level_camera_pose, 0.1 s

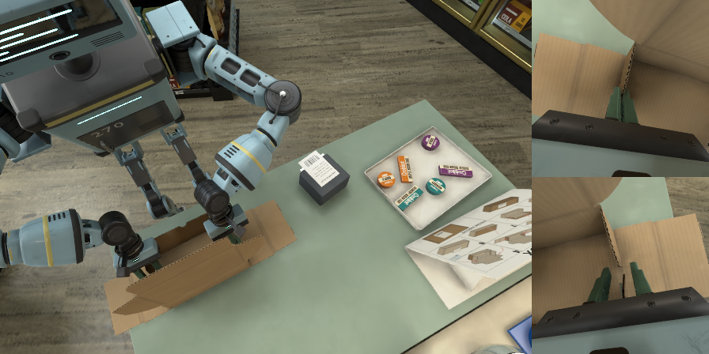R -382 882 149, 23 87 -44, -89 0 -46, 35. L -146 877 250, 18 94 -29, -86 1 -51, 2. Base. Camera 1703, -6 88 47, 100 7 0
R405720287523587456411500454035 L464719313518594471414501449002 B500500500

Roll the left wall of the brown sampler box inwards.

R405723286524587456411500454035 L464721312518595473414502449000
